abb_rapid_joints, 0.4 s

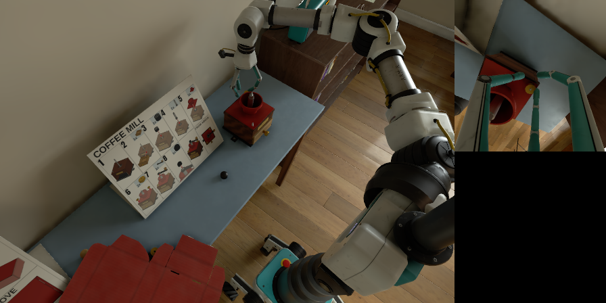R joints 106 43 -113 69 -77 81 -73, 649 -276 123, 0 0 -100, 11 -99 0, 39, tips 0 -21 199, 20 12 199, -17 28 199. Torso joints 324. Base. Camera 149 320 919, 36 -38 -85, -70 -72 3
MoveAbsJ [106.3,43.1,-112.6,69.5,-76.5,80.5,-73.1], vmax, fine, tool0;
g_MoveTo 38.7;
Set_thumb [0.0,-21.2,198.9];
Set_index [20.0,12.3,199.4];
Set_middle [-17.0,27.7,199.5];
Set_torso [324.0];
Set_base [0.0,0.0,0.0];

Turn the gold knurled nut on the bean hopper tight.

MoveAbsJ [109.0,50.7,-114.6,77.0,-77.5,80.2,-43.5], vmax, fine, tool0;
g_MoveTo 24.6;
Set_thumb [0.0,-23.8,199.7];
Set_index [20.3,12.1,199.4];
Set_middle [-20.6,10.1,199.5];
Set_base [0.5,1.3,0.2];
